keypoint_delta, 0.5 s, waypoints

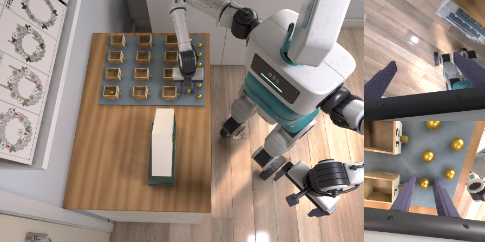R -12 1252 677, 0 100 0, 100 0 -3, 40. L 309 943 148, 0 100 0, -64 0 77, 128. Base. Camera 2126, -3 92 39, 100 3 0

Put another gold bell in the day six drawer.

R500500500540500498460500501 B500500500
